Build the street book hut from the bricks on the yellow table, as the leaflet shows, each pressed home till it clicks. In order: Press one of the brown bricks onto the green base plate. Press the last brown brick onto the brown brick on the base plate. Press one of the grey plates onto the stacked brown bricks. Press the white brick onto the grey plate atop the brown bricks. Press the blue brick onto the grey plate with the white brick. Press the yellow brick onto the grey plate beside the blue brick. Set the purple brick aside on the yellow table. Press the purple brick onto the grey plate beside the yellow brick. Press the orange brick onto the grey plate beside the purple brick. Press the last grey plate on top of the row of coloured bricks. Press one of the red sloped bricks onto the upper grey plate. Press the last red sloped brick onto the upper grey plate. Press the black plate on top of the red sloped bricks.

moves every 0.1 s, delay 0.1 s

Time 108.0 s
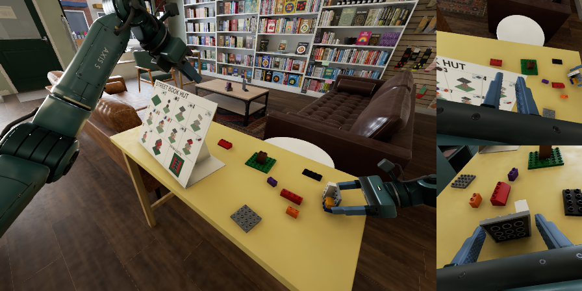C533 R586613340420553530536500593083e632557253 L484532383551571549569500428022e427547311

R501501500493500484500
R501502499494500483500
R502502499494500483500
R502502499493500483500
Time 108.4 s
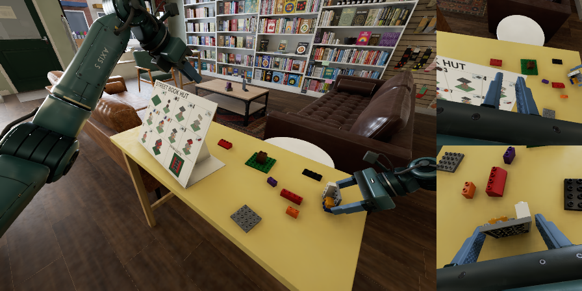C533 R587613340436573524536501593083e632553254 L484532383551571549569500428022e427547311

R502501500493500483500
R502501500494500484500
R502501499494500484500
R502501499493500483500
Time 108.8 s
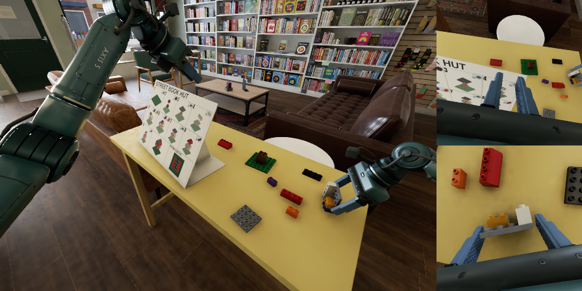C533 R588613340457589516536501593083e631551259 L484532383551571549569500428022e427547311

R501501500493500483500e492491520
R501501500494500484500
R502500499494500484500
R502500499493500483500
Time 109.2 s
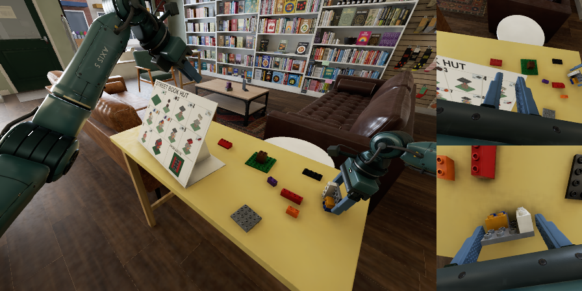C533 R589613340481598507536501593083e628547267 L484531383551571549569500428022e427546311

R502500499493500483500
R502500499494500484500
R502500499494500484500
R502500500493500483500
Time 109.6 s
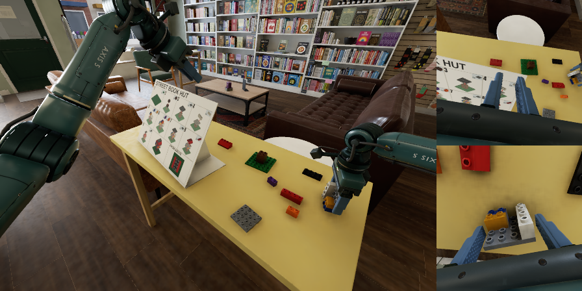C533 R590613339507600497537501593083e622545276 L484531383551571549569500428022e427546311

R502499500493500483500
R502499499493500484500
R502499499494499484500
R501499499494499484500
